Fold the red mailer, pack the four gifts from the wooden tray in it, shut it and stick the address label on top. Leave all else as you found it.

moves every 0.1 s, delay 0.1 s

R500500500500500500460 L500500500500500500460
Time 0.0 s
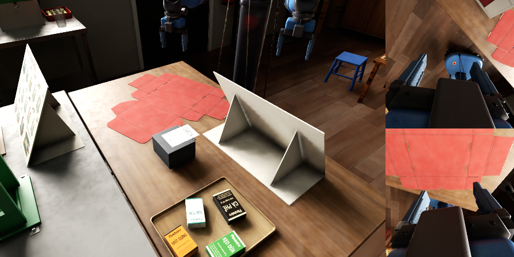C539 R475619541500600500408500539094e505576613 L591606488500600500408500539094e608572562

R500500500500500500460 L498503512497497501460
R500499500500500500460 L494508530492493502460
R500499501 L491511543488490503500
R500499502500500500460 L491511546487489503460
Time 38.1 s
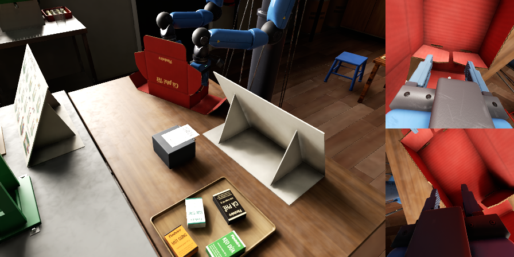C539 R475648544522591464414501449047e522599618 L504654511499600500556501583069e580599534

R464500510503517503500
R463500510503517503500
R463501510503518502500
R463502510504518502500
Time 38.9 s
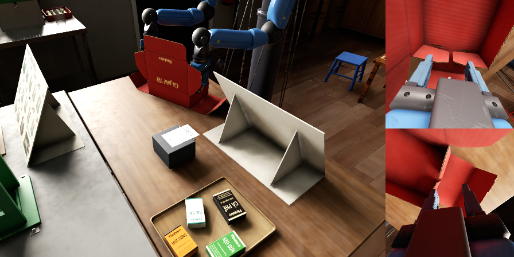C539 R443649553498595468400498500051e512597614 L504654511499600500556501583069e580599534

R464505511503517503500
R464505511503518502500
R464506511503518502500
R464507511503517502500
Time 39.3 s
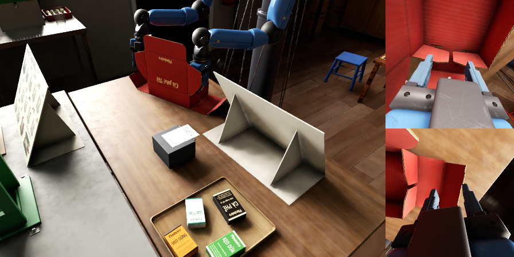C539 R427651558487596475404494526051e504595611 L504654511499600500556501583069e580599534

R464507512504517502500
R464507511504517503500
R474506508502513502500
R489502504501506501500
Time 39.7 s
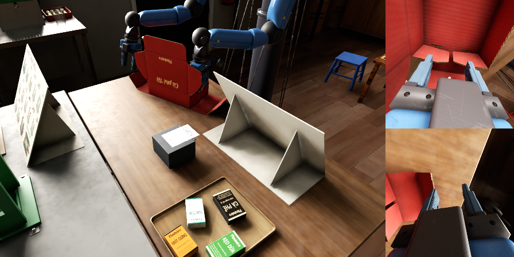C539 R411654563478596484414489550051e495591608 L504654511499600500556501583069e580599534

hold
hold
R500501499
hold
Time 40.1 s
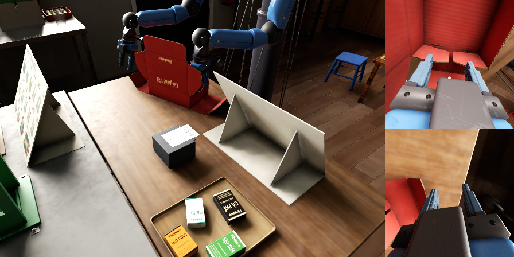C539 R408654564477596486417488555051e493590607 L504654511499600500556501583069e580599534

R499503500
R501512500
R502522499
R502526499
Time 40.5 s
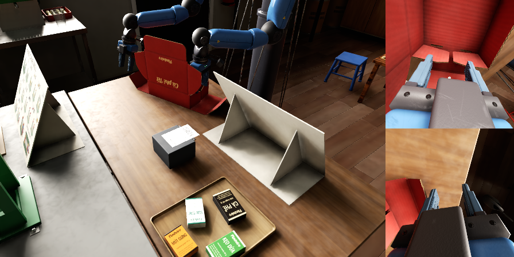C539 R409658564477596486417488555051e493590607 L504654511499600500556501583069e580599534

R504524497499500499500
R513516491493500494500
R520507486488500490500
R523504485486500488500
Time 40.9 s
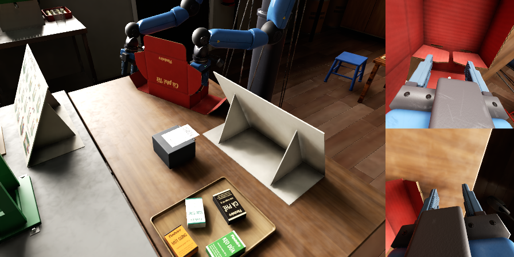C539 R412666561482596479417497555051e493590607 L504654511499600500556501583069e580599534

R523501485485501488500
R520494487486501490500
R518486488487501491500
R519481487487501491500
